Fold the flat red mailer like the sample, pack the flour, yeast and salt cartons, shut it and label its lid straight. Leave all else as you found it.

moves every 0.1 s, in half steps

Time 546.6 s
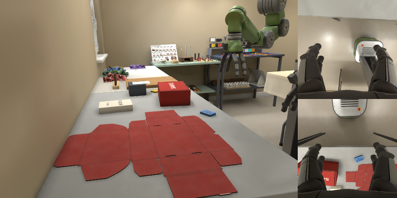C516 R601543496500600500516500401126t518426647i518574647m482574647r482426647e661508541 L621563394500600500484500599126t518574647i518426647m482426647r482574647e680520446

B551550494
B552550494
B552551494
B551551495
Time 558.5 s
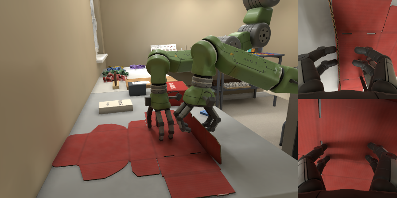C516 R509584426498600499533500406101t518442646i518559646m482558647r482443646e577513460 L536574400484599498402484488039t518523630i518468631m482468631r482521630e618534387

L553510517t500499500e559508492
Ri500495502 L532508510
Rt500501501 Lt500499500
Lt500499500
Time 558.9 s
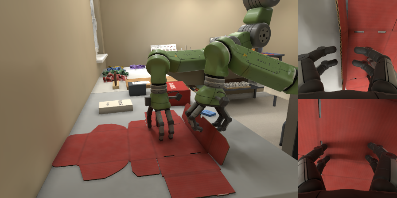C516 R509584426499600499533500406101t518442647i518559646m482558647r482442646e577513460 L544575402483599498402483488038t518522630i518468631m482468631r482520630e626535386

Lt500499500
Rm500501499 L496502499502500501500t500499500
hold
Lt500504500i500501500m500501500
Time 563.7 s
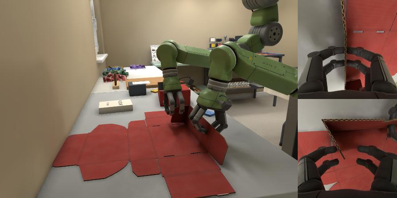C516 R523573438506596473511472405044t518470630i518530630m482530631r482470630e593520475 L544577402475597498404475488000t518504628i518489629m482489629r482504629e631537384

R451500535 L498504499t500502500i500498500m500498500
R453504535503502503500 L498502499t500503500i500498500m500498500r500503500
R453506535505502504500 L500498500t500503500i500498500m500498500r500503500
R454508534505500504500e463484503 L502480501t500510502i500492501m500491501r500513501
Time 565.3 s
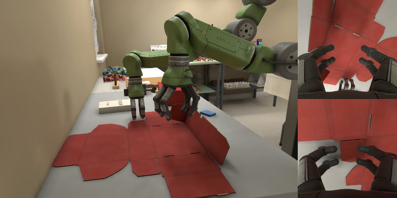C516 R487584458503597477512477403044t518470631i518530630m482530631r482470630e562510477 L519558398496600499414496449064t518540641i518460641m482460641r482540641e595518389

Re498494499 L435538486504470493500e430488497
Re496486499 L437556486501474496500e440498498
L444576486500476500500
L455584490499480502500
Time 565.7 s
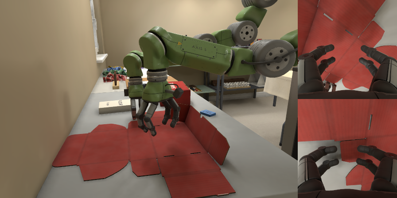C516 R487584458503597477512477403044t518470631i518530630m482530631r482470630e562509477 L506570395501600500426501433064t518540641i518460641m482460641r482540641e582517388

L467578492499484504500
L479568493501490504500
L490560497501496504500
L498550499
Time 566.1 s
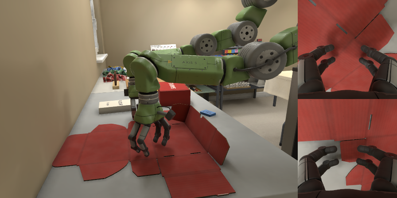C516 R487584457503597477512477403044t518470631i518530630m482530631r482470630e562509477 L500584394501600501432501427063t518540641i518460641m482460641r482540641e577518388

L504544501
L506546502
R496502499
Lt500501501i500501502r500501501
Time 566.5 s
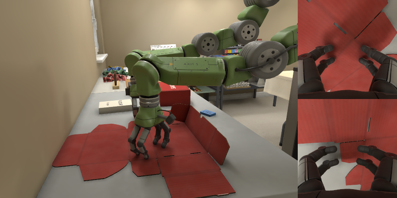C516 R489583458502597477512477403044t518470631i518530630m482530631r482470630e561509477 L500585393498600500431499427064t519539640i518459639m482459640r482539641e576518388

Lm500502502
Li500502503
Lt500502502m500503503r500502502
Lm500504503
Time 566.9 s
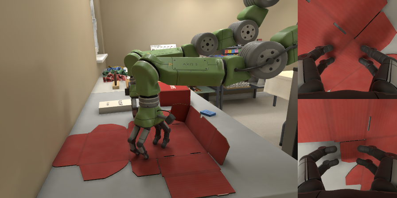C516 R488583457502597477512477403044t518470631i518530630m482530631r482470630e561509477 L500585393499600501431500428064t519539640i518458640m482458640r482539641e576518388

R492504499 Lr500503502
Li500503503
R492504499 Lt499503501i500503503
Lm500504502
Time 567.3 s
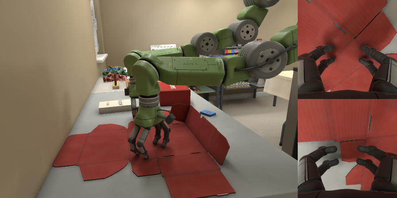C516 R488583458502597477512477403044t518470631i518530630m482530631r482470630e561508477 L500585393499600501431500428065t518540641i518459641m482459641r482539641e576518388

Lt499503501i500503503r500503501
R494504498 Lm500504502
R493514496 Lr500503501
R490528491 Li500503503
R492528485 Lm500504502
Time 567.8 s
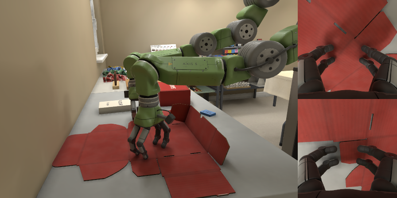C516 R487587457503597477512477403044t518470631i518530630m482530631r482470630e560509477 L500585394499600501431500428065t518541641i518459641m482459641r482541641e576517388

R496518480 Lt500501501i500503503
R497508476 Lm500505502
R499506477 Lt500500501
R500502479 Li500503503
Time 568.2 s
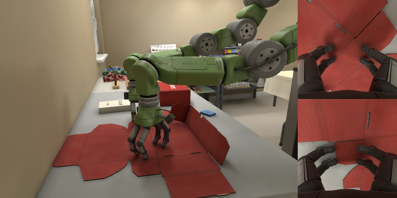C516 R487587454502598478512478403049t518465631i518530630m482530631r482466631e559509475 L500585394500600501431500428065t518542642i518460641m482460641r482542641e576517388

R500496481t500505500 Li500503503
R499486483t500507499r500506499 Lt501499501r500500501
R500476481t500509498 Lt501499501
R500468475501500498500t500511498r500509498 Lt500498501
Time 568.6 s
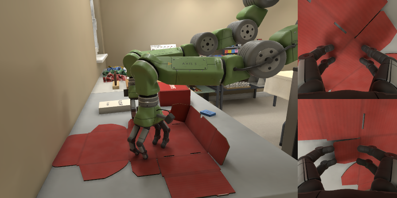C516 R487582453502598478512478403051t518463632i518530630m482530631r482464632e560508475 L500585394500600501431500428065t519541642i518460641m482460641r482541641e576517388

R501466469503500499500t500512497r500510498 Lr500500501
R501470463504500499500t501513496r500511497 L506548500r500499501
R503478459506500500500t501514496r500512497 Li500502502
R499502483505500497500t500513497 Lt500497500m500503502r500498501
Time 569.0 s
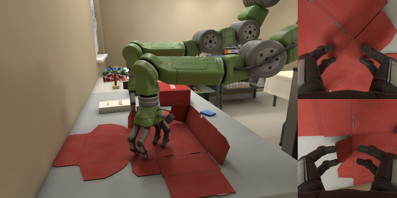C516 R488574449501599483512483402043t519471628i518530630m482530631r482472628e561506472 L500585394499600501431500428065t519541642i518460641m482461642r482541642e575517388

R494530525503500497500t500510499
R490558543503500497500 Li500502502m500503501
R489572534503500499500t500503501r500500502 Lt500497500i500502502
R493556517t500501502r500497502 Lr500499500
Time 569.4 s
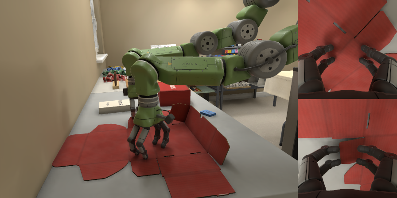C516 R487584456502599486512486402038t519476629i518530630m482530631r482476629e560508474 L499585394499600501431500428065t519540642i518459641m482459641r482540642e576517388

R494528505t500500502r500495502
R494508498502502501500t500499501r500495501
Rt499498501 Li500504502m500505501
Rt499497500r500498500
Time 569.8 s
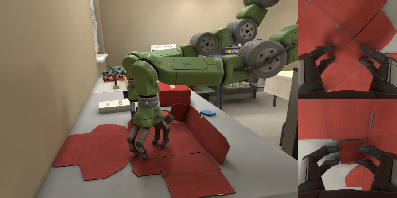C516 R487586456501599486512486402040t518475631i518530630m482530631r482471631e560508474 L499585393499600501431500428065t519539641i518458641m482458641r482540641e575517388

Rt500496500 Li500505502m500506501
Rt500496500r500499500 Lt499499500
Lr500500501
R496504501 Li500505502m500506501
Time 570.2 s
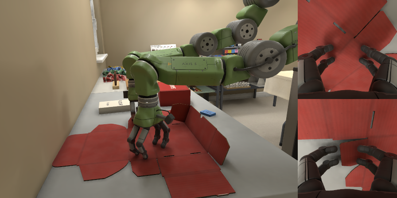C516 R487586456501599486511486402044t518470631i518530630m482530631r482470631e560508474 L499585393499600501431500428065t518540641i518459641m482459641r482540641e575517388

Li500505502m500506501
Lm500507501
Lt500499501
Li500506503
R496508499
R495516496 Lm500507501
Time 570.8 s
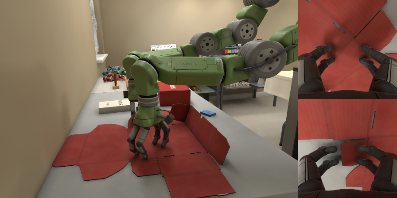C516 R487586457501599486511486402044t518470631i518530630m482530631r482470631e560509474 L499585394499600501431500428065t518540641i518459641m482459641r482540641e576517388

R497520491501498498500
R499514477
R500504468 Lt501499500i500506502
R500490466
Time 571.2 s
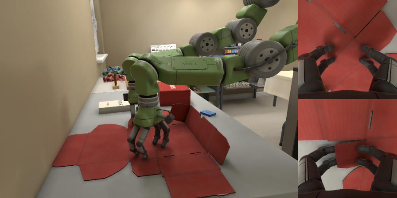C516 R487588453502599487512486402044t518470631i518530630m482530631r482470631e559509472 L499585394499600501431500428065t518540641i518459641m482459641r482540641e575517388

R500474466
R500462466 Lm500507501
R502460461 Lt500499501
R501466450
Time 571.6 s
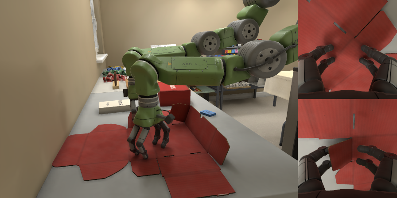C516 R488580446502599487512486402044t518470631i518530630m482530631r482470631e561507469 L499585394499600501431500428064t519540641i518459641m482460641r482541641e576517388

R503474438
R503486430 Li500506502r500498501
R505502426r500501500 Lm500507500
R503522430
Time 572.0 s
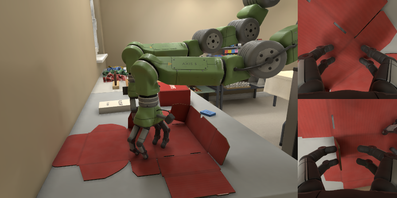C516 R489576432502599487512487402045t518469631i518530630m482530631r482470631e560505463 L499585394499600501431500428064t519540641i518459641m482460641r482541641e576517388

R503536438498500499500t501501499
R501542456e493494477 Li500507502
R500540473e494496486 Le510512501
R499532485 Lm500505501
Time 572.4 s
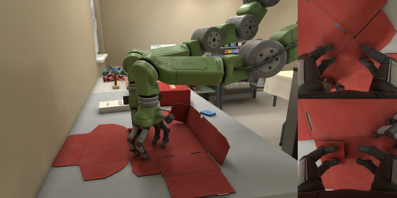C516 R491583423502599486512486402044t519470630i518530630m482530631r482470631e559504458 L499585394499600501431500428064t519540641i518459641m482461641r482540641e576517388

R498516493t499497502i500503502m500503501r500497501
R497482503
R501454511i500503503m500503502r500496503 Lt499500500m500504501
R508440513t500495506i500507509m500508509r500490510
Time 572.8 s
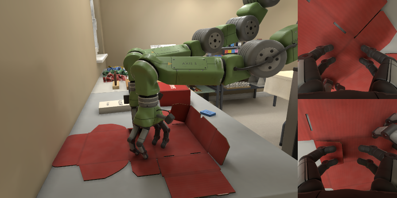C516 R491580423501599486512486402049t518468632i518533632m482532632r482467632e560505459 L499585394499600501431500428064t519540641i518459641m482461641r482540641e576517388

R512444510t500488510i500507509m500507509r500493509
R506468506t500492508m500506507 Lm500503501
R497492501t500495505 Lt500500501i500508503r500498501
Rt500501501m500500501 L508546501498498499500m500502501
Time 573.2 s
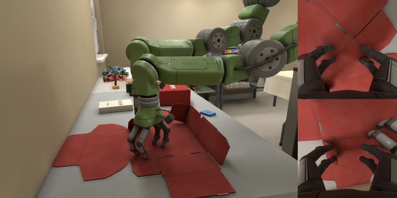C516 R494572424501599486512486402066t518458642i518540641m482540641r482460641e564505460 L499585394499600501431500428064t518540641i518459641m482462641r482540641e575517388

R494504498t500502500
hold
Li500508501m500502500r500497500
L507526498t500496495i500508493m500504494r500493492
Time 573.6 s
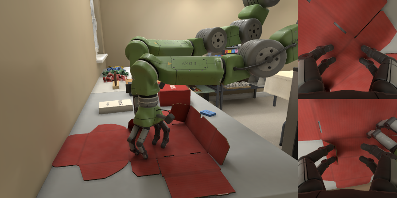C516 R493572424502599486512486402064t518460642i518540641m482540641r482460641e563505460 L499585394500600501431500428064t518540641i518459641m482462641r482540641e575517388

L504494495t500495493i500511489r500494493
L498468487502492501500i500504493m500503493r500496493
Rt500500499 L495450482504482501500i500502495m500503494r500497495
R527494500506500502500 L505462478506474500500t500499498i500501498m500503495r500496496
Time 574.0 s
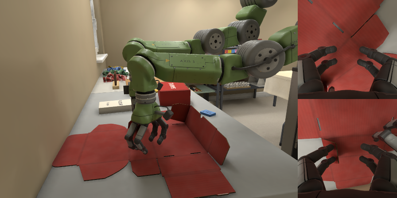C516 R492573424502599486512486402064t518460641i518540641m482540641r482460641e564505460 L498581391500600502436501423051t518535634i518468632m482467633r482533633e576516387

R558496502516500503500 L507480479509468499500t500498498m500503497
R579510502520500502500 L505492478509464497500t500497496
R585528502518502502500 L499496477509462497500t500497497
R572546504513502500500 L500502475509462497500t500497501i500505499m500505499r500495499
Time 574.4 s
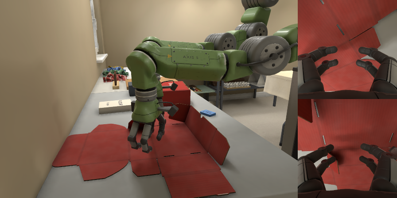C516 R506574424500600498512498401064t518460641i518540641m482540641r482460641e576511460 L499578387501600508457508410046t518532631i518470630m482470630r482530630e575514383

R549556503506500500500 L500502475509464499500t500493500i500513496m500513496r500487496
R527556502 L501502477509464499500t500499500i500502500m500502500r500498500
R514550502 L502500475509464497500i500496501m500496501r500504501
R506542502 L501502477509464497500
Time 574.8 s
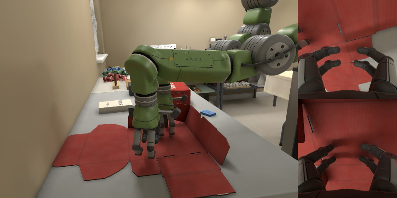C516 R513585425500600500512500401064t518460641i518540641m482539641r482460641e581517461 L498578382500599515482515403038t518529631i518475630m482475630r482525629e576513379

R504540501t500500501 L501504477509464497500
R503546503r500501501 L500510473509466499500
Ri500502502m500502502 L494516465507470498500
R505546506r500502502 L491528457505478497500
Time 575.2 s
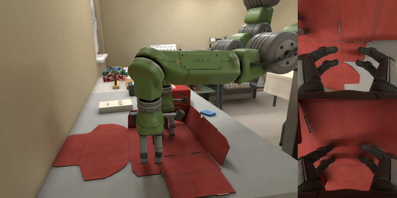C516 R513585424499600500512500401064t518459640i518538640m482538640r482458640e580517460 L499579376497598521507521403044t518530631i518471630m482470630r482529630e576513375

Rt500502502i500503503m500503502 L488534452
Rm500504502r500503502 L491530462
Rt500503502i500504503
Ri500505503m500505503 L495506496
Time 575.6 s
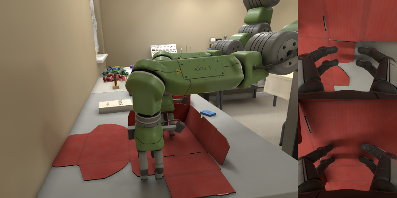C516 R513585424499600501512501401064t518458641i518538640m482538640r482458641e580517460 L498584369496597522511523403044t518530631i518470630m482470630r482529630e574512371

Rr500504502 L496504501
Rt500503502i500505503m500505503
Rt500503502i500506503m500506503
Rr500504502
Rt500503501i500506503 L492506499
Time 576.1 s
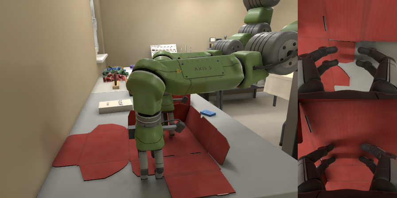C516 R513585424499600501512501401063t518460641i518539641m482539641r482459641e580517460 L498584369496598522511522403044t518530631i518470630m482470630r482529630e574512371

Rm500506502
Rt500503501m500507502
Ri500507503r500504501
hold
Rt500503500 L496508499
Ri500507503m500508502 L496520501501498496500
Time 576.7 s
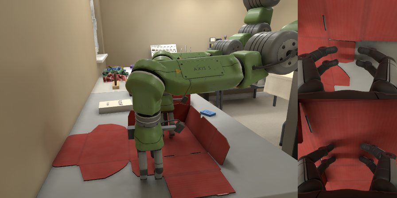C516 R513585425499600500512500401063t518460642i518539641m482539641r482460641e580517460 L498584369496598522511522403044t518530631i518470630m482470630r482529630e574512371

Rt500503500 L494528505
Ri500508503 L493522510
L493512517
Rm500508502 L491508520
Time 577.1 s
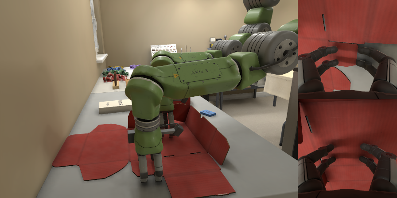C516 R513585425499600500512500401063t518461641i518539641m482539641r482460641e580517460 L498587371497598522512522403044t518531631i518470630m482470630r482530630e572512372

L491506520
L492500518
Rm500509502 L493492515t501495499r500496500
Rt500504500i500509503r500504501 L493482515t501492498r500494499
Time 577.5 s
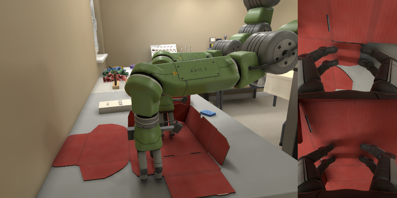C516 R513585425499600500512500401063t518460641i518539641m482539641r482459641e580517460 L498586372498598522512522403050t518536632i518470630m482470630r482536632e573512373

L493474517t501490497r500492498
Ri500510503m500510502e503512499 L492470525500500500500t500489497r500491498e503502511
L490470530498500499500t500488497r500490498e503500516
Rm500511501 L490474537497500497500t500487497r500489498e500496521
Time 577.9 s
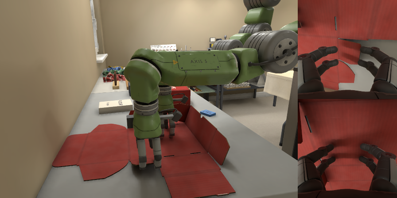C516 R513585425499600500512500401063t518460641i518539641m482539641r482459641e580517460 L497578374497598519512520403048t519535631i518470630m482470630r482534631e573511375

Ri500511503 L490486532495500496500t500487497r500489498
Rt500505500 L495514496497500497500
Rr500504501 L499542462499500497500t500491498r500494500
L499564456499500497500t500495500r500497501
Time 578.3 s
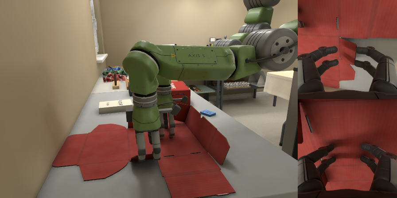C516 R513585425499600499512500401063t518461641i518540641m482543641r482461641e580516460 L497577373498599515512515402038t519525628i518470630m482470630r482525628e573511375

Ri500510503 L495566469498500499500t499498500r500499501
Rt500503501m500506502 L494544486t499500501r500502501
Rm500505502 Lt499501501r500505501
Rr500502502 Lt500502501r500506501
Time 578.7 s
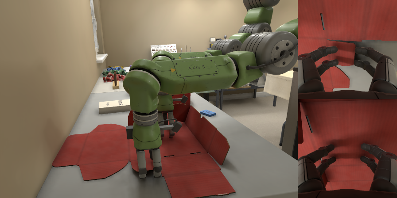C516 R513585425499600499512499401063t518462641i518541641m482543641r482461641e580516460 L497585369499599514512514402037t518524629i518470630m482470630r482525630e572512373

Rm500504502 Lt500503501
Rt500502501 Lt500505501
Rm500503502r500501502
L495508496
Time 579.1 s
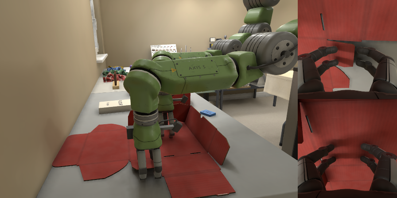C516 R513585425499600500512500401063t519461641i518540641m482542641r482461641e580516460 L497585369498599514512514402042t518529630i518470630m482470630r482530630e572513373

Rm500502502 L495508494
hold
Rt500502501
hold
Rm500501501
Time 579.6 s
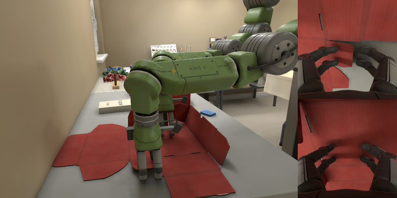C516 R513585425499600500512500401063t519461641i518539641m482542641r482460641e580516460 L498586369498599514512514402043t518529630i518470630m482470630r482530630e572513373

Rr500501501 L494512500
L491520503499500497500
Rm500501501 L490520512
L488512524
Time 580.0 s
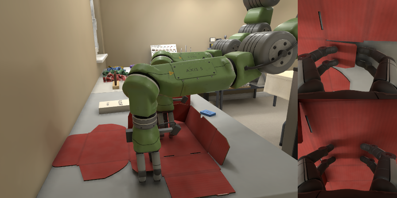C516 R513585425499600500512500401063t519460641i518539641m482541641r482460641e580516460 L497588370499599514512514402043t518529630i518470630m482470630r482530630e571512374

Ri500512502m500500501 L490498530500500500500
Rt500502500 L492484531m500499501
L490470530
L490462532
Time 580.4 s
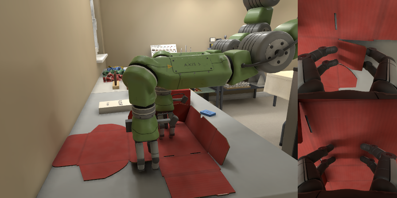C516 R513585425499600500512500401063t519460641i518539641m482541641r482460641e580516460 L496583377498599513512514402043t518530631i518470630m482470631r482530630e572512377

Ri500513503m500499502r500502502 L489462541
L488468551
L486480563
L484494569t501500500
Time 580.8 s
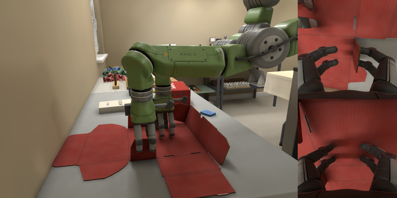C516 R513585425499600499512500401063t519460641i518539641m482541641r482460641e580516460 L495576389499599513512513402044t518530631i518470630m482470631r482530630e572510382

Ri500514502m500499501 L484512570
Rm500498501 L485530567
Rt499502501 L487540553
L491542535
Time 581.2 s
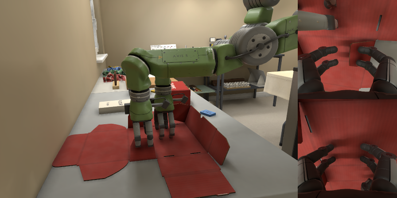C516 R513585425499600500512500401063t518460641i518539641m482541641r482460641e580516460 L493581401499599513512513402044t519530631i518470630m482470631r482531630e569509388

Ri500514502 L492536518
Rt500502501m500497501 L493528508
Ri500515502 L492506499498500508500t499500500
L492478493494500519500
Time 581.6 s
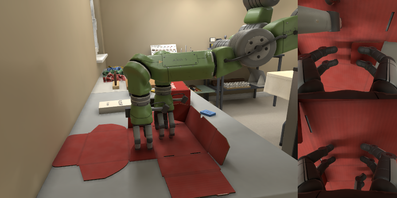C516 R513585425499600500512500401063t518460641i518539641m482541641r482460641e580516460 L492584403495599512512513401044t519530631i518470630m482470631r482530630e569510389

L492460485491500529500
Rm500496501 L492454481490500530500t500499500m500501500
L490454472488498530500t500494500i500505500m500505500r500495500
Rt500503501r500502502 L486458464490498532500
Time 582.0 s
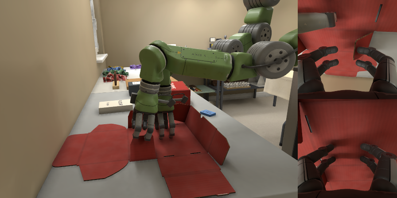C516 R513585425499600500512500401063t518460641i518539641m482541641r482460641e580516460 L491573399473596505510508401039t518527631i518472630m482472631r482528630e582518389

Ri500516502 L485464455490498532500m500505500
Rm500495501 L484468451490496532500t500497500i500505500m500505500r500495500
L482472446490496532500m500505500r500495501
Ri500516503 L482478446490498530500t500498500
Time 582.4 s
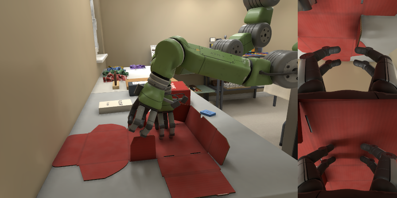C516 R513585425499600500512500401063t518461641i518540641m482541641r482460641e580516460 L488565388451587498511503401030t518523631i518478630m482478631r482522631e592524386

L480492452490498530500t500498500i500502500r500498500
Rm500494501 L477512459491496529500t500499499i500504499m500504498r500496498
L479518472494496519500t500496498i500509497m500509496r500491496
L486512485497498510500t500500499i500501499m500502499r500498499
